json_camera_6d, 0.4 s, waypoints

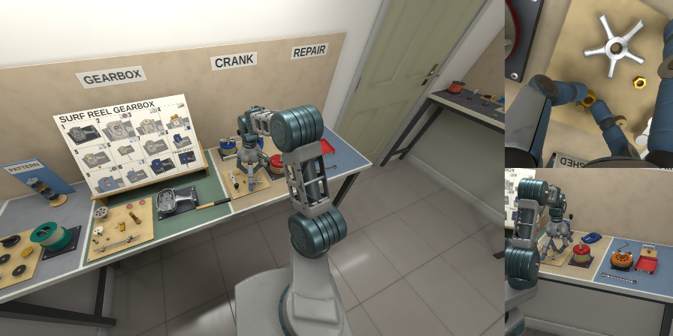R -12 13 874, 0 69 72, -100 4 -4, 11, tips 0 -15 157, 108 0 151, 0 15 157, -108 0 151. Camera 668, 0 -69 -72
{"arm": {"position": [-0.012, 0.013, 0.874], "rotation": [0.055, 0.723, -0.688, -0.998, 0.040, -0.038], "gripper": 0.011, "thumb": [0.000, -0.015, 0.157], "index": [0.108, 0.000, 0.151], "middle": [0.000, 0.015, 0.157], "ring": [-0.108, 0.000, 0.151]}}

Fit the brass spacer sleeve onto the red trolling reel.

{"arm": {"position": [-0.011, 0.009, 0.869], "rotation": [0.055, 0.723, -0.688, -0.998, 0.041, -0.037], "gripper": 0.000, "thumb": [0.000, -0.004, 0.151], "index": [0.100, 0.000, 0.155], "middle": [0.000, -0.004, 0.147], "ring": [-0.100, 0.000, 0.155]}}
